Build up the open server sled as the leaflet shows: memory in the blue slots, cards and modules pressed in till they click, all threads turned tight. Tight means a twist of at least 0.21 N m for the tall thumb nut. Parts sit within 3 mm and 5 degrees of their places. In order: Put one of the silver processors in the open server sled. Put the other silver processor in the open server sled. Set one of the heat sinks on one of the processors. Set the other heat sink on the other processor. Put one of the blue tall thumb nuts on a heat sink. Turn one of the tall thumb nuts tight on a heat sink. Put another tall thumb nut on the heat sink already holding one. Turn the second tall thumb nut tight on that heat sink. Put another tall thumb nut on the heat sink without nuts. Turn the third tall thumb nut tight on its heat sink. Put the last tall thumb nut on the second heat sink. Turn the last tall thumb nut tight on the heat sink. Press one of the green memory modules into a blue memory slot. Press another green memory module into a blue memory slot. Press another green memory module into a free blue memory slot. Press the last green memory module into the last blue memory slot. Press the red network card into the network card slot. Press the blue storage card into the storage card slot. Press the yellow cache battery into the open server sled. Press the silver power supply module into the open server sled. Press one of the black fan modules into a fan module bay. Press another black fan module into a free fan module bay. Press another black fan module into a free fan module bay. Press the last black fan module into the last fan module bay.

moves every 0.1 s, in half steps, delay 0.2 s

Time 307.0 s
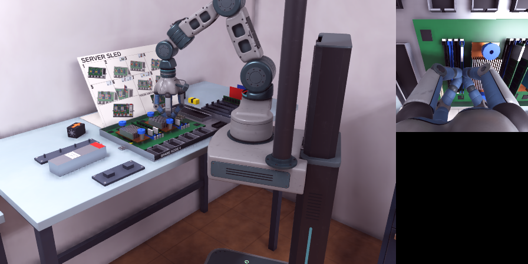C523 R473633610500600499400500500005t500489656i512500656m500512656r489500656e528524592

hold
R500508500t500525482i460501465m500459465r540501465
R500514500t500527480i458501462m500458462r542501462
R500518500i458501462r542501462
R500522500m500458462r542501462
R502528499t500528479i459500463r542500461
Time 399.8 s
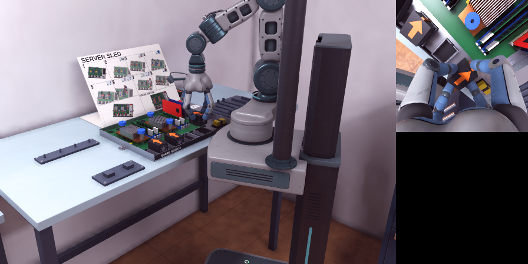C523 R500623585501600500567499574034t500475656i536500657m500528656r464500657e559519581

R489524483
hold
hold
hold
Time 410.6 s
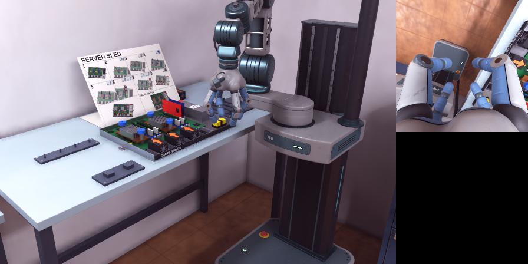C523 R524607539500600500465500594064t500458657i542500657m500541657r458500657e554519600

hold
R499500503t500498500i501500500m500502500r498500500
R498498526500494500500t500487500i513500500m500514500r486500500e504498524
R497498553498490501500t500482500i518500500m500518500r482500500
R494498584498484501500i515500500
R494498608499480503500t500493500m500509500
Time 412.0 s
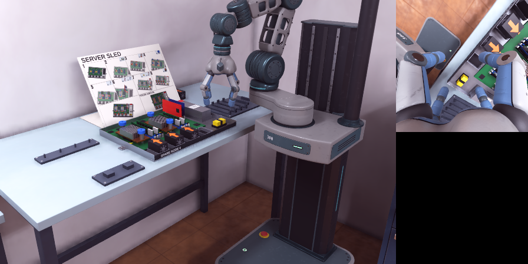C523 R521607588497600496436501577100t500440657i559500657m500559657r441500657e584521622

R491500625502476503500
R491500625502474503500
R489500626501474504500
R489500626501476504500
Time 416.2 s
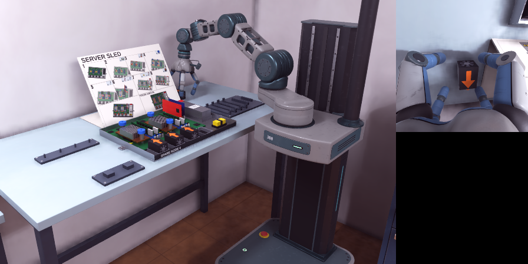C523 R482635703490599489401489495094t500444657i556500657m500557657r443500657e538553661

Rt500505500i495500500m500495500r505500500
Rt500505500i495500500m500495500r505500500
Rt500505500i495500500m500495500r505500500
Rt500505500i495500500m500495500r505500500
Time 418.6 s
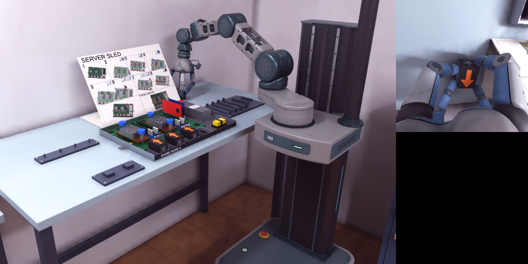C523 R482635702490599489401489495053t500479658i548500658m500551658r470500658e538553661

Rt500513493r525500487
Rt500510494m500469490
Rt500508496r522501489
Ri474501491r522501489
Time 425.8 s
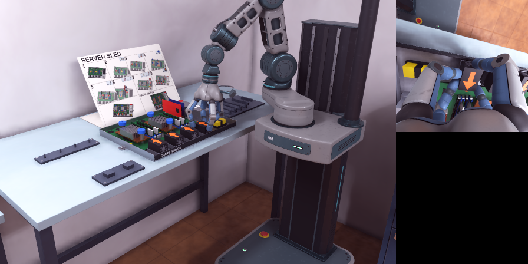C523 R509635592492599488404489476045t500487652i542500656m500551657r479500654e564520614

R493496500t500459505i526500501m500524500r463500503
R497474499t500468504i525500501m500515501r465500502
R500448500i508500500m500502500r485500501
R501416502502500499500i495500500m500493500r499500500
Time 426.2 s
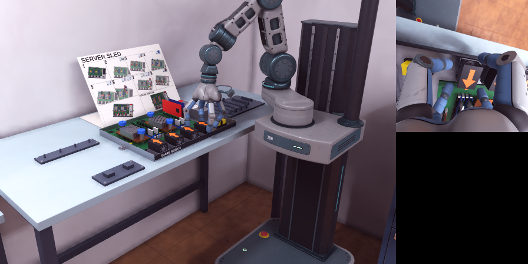C523 R508635592492599488403490476096t500454656i561500657m500569657r453500657e563520614

R501394502505500497500i488500500m500490500
R504382507508500494500i488500500m500490500
R511382512508500494500m500489500
R523402530510500493500
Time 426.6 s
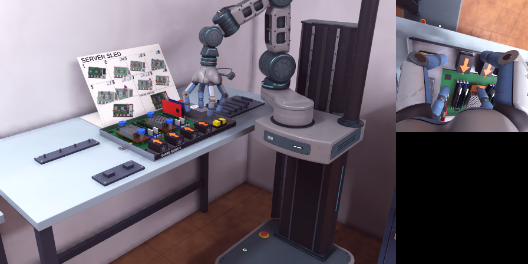C523 R508616593493599490403491476098t500447657i560500657m500564657r445500657e573519616

R536428546512500492500
R537462547510500490500m500497500
R531488539509500492500
R519502524
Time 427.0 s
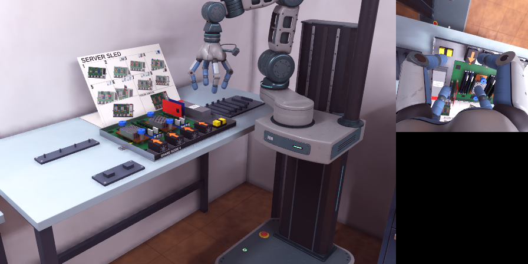C523 R514598600497600497403496476089t500447657i555500657m500555657r446500657e584519619

R508502509503498498500
hold
hold
hold
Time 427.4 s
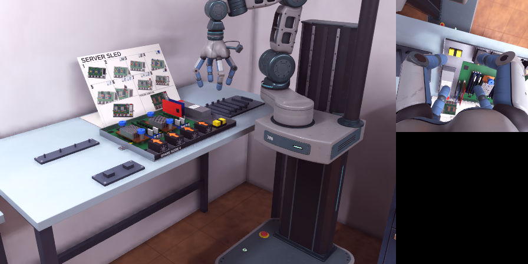C523 R518597604500600500403500475088t500447657i555500657m500554657r446500657e587519619

hold
hold
hold
hold
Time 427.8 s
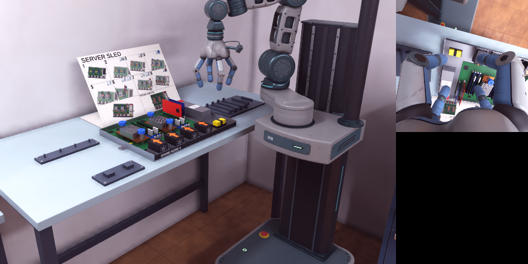C523 R517597604500600500403500475088t500447657i555500657m500554657r446500657e587519619

hold
hold
hold
hold
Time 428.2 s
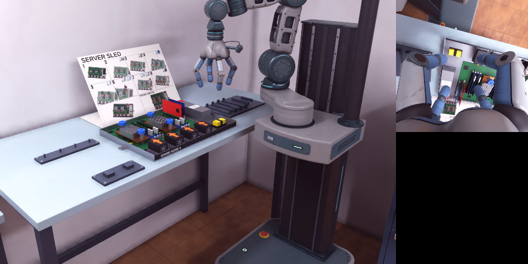C523 R517597604500600500403500475088t500447657i555500657m500554657r446500657e587519619

done
